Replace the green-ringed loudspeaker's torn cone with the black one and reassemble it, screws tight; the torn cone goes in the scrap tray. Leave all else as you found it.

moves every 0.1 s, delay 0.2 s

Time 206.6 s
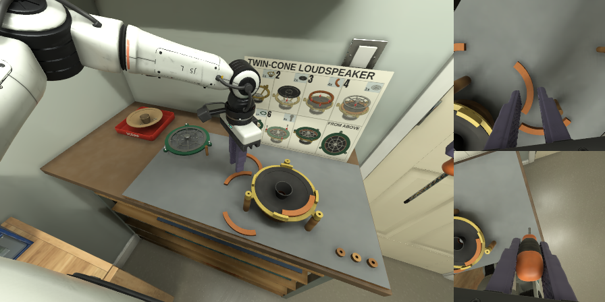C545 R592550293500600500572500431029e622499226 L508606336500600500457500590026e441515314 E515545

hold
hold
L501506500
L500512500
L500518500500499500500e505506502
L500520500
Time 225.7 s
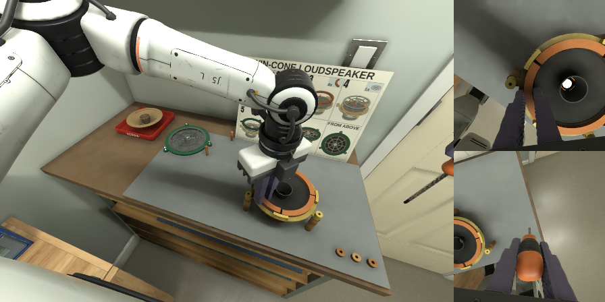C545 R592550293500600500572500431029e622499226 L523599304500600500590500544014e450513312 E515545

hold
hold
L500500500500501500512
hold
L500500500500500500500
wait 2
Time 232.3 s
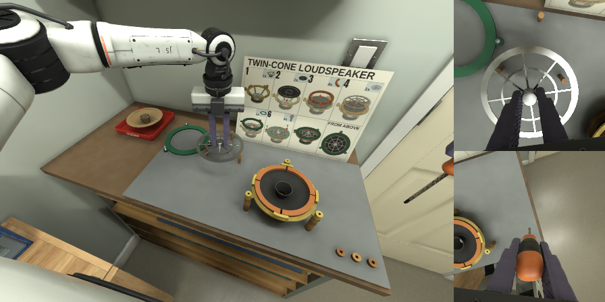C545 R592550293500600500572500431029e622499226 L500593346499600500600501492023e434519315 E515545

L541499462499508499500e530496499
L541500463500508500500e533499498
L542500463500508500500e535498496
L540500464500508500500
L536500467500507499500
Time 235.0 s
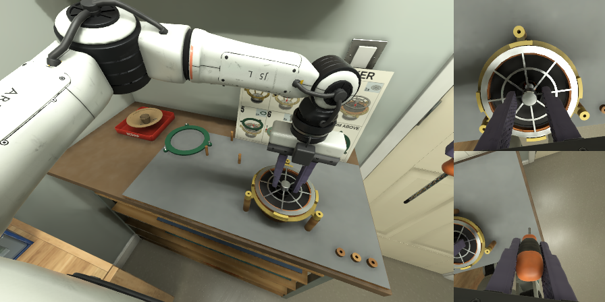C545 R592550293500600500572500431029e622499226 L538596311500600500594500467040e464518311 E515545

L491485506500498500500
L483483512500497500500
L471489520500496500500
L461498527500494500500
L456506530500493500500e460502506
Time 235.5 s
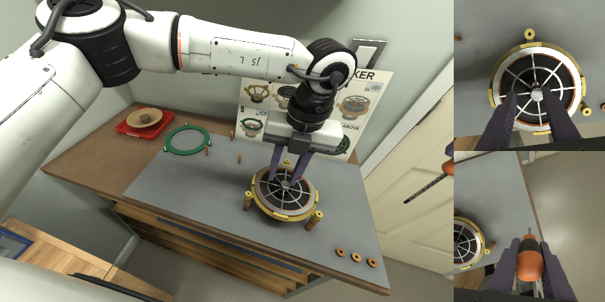C545 R592550293500600500572500431029e622499226 L533589315500600500595500470040e456515312 E515545

L455510530500493500497e460504504
L455510531500493500497e462505502
L455511531500493500500e464506500
L455511531500493501500
L455511530500493501500
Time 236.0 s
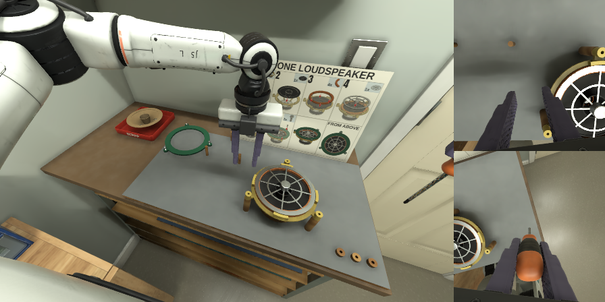C545 R592550293500600500572500431029e622499226 L508593332500600500599500483037e434517314 E515545

L455511530500493500500
L456510531500493500500
L456510531500493501500
L455511531501493501500e480506495
L455511530501493500500e482505495
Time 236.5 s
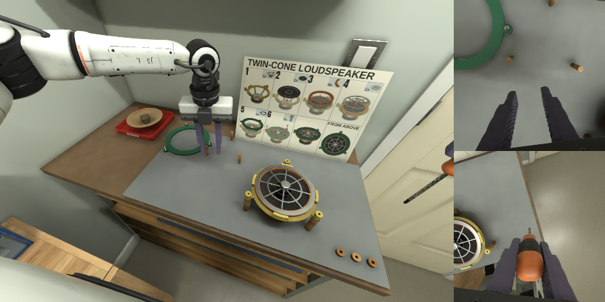C545 R592550293500600500572500431029e622499226 L484599349500600499600500496037e418523312 E515545

L456510530500493500497
L456511531500493500500
L456511531501493501500
L457510529501493501500
L460509527501493500500
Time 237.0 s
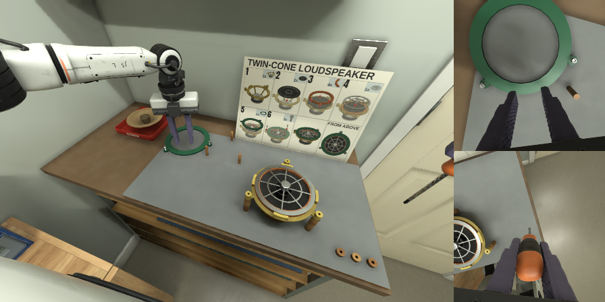C545 R592550293500600500572500431029e622499226 L459605366501600499600500510034e410527310 E515545

L470507521500495500500
L481504514500497501500
L492502506501499501500
hold
hold
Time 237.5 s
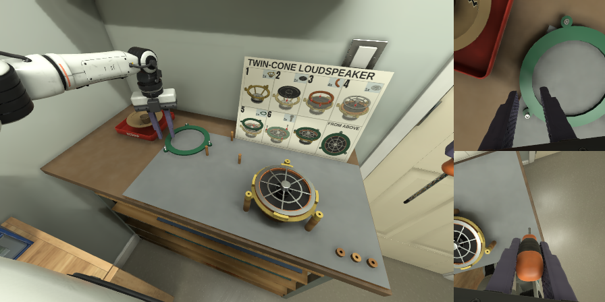C545 R592550293500600500572500431029e622499226 L443609377500600499598500519034e410531311 E515545

hold
L500504501
L500508501
L501513500
L501516500
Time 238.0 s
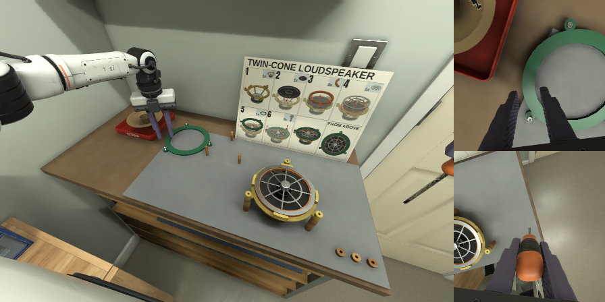C545 R592550293500600500572500431029e622499226 L443610378500600500598500519034e410532311 E515545

L500513500
L500508500
L500504500
hold
hold
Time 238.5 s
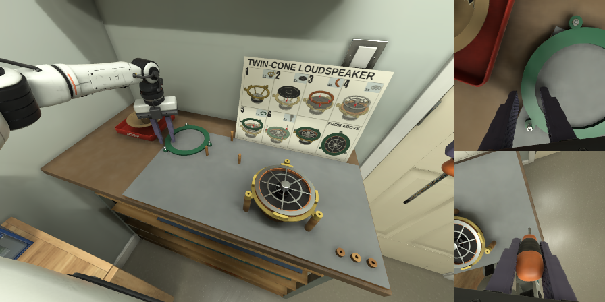C545 R592550293500600500572500431029e622499226 L443617378500600500598500519034e411534311 E515545

L500499500500500500475
hold
L500500500
hold
hold
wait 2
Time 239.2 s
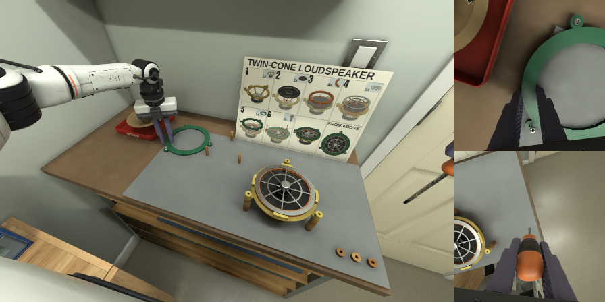C545 R592550293500600500572500431029e622499226 L443617378500600500598500519021e411534311 E515545

hold
hold
hold
L500498500
L500495500
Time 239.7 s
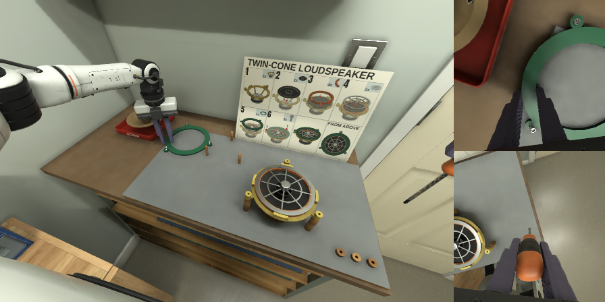C545 R592550293500600500572500431029e622499226 L443617378500600500598500519021e411534311 E515545

L500489500
L501482500
L503472497500501500500e498485498
L508465494500502500500e498481497
L518466486500503500500e497481496
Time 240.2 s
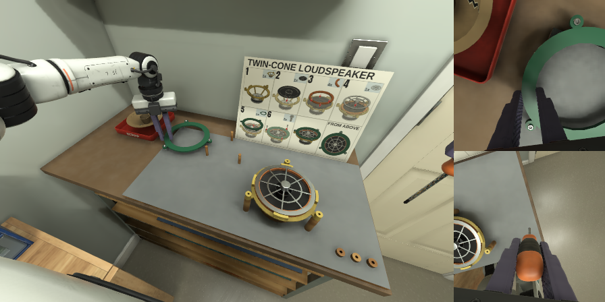C545 R592550293500600500572500431029e622499226 L443609377500600500598500518021e410530310 E515545

L529471477499505500500
L538478471499507500500
L543484467500508500500
L545487465500509500500
L545487465499509500500
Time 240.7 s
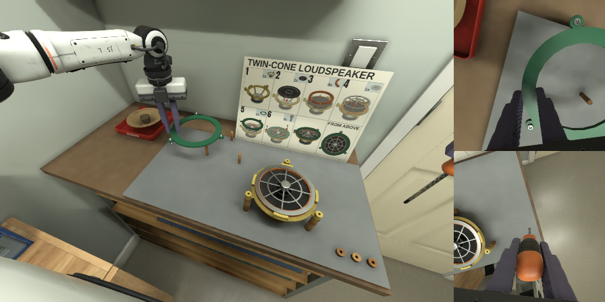C545 R592550293500600500572500431029e622499226 L460594364499600501600501508021e410522309 E515545

L546487465499509500500e518487504
L545488465499509500500
L545489465499508500500
L545490465500508500500
L546491465500509500500
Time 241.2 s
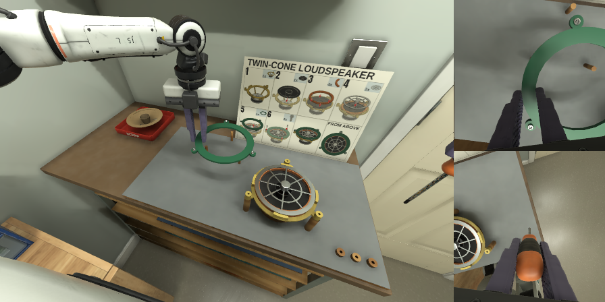C545 R592550293500600500572500431029e622499226 L485588345497600500600503491021e419516311 E515545

L546493465499509500500e533490503
L546498465499509500500e536493503
L545504466500509500500e537496502
L540509469500508500500
L533511475500506500500
